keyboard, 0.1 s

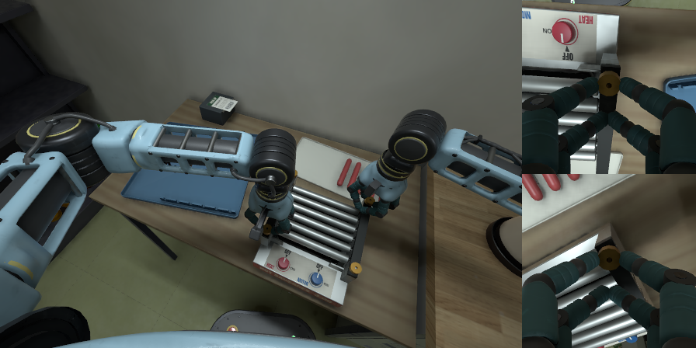R 250 482 262, 0 100 0, 61 0 -79, 15, tips 19 -15 130, 19 16 131, -19 6 127, -19 -6 127. L 20 482 218, 1 100 0, -93 1 36, 15, tips 19 16 130, 19 -16 131, -19 -7 127, -19 5 127. Base. Camera 1344, 0 81 59, 100 0 0

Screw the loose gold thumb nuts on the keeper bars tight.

R> a1 w1 e4 x15 L> d1 s1 e3 x15
